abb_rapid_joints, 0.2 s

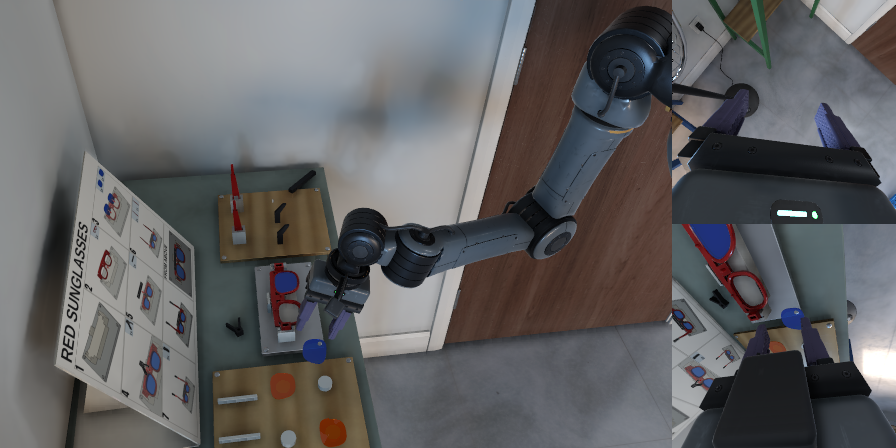R joints 0 3 25 107 39 -90 82, 410 -504 885, 27 -19 -94, -52 80 -31, 47. L joints 82 33 -105 93 -48 14 -134, 475 46 945, -10 -51 -85, -97 25 -3, 94. Torso joints 494. Base. Camera 951 -109 1811, -58 -40 -71, -60 80 4
T_ROB_R: MoveAbsJ [0.4,3.5,25.4,106.8,39.4,-89.7,81.7], vmax, fine, tool0;
T_ROB_R: g_MoveTo 46.7;
T_ROB_L: MoveAbsJ [82.3,33.1,-104.8,93.0,-47.7,13.7,-134.3], vmax, fine, tool0;
T_ROB_L: g_MoveTo 94.0;
Set_torso [493.8];
Set_base [0.0,0.0,0.0];

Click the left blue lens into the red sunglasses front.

T_ROB_R: MoveAbsJ [3.5,9.0,21.8,99.3,39.6,-97.1,85.2], vmax, fine, tool0;
T_ROB_L: MoveAbsJ [82.3,33.1,-104.8,92.9,-47.7,13.7,-134.3], vmax, fine, tool0;
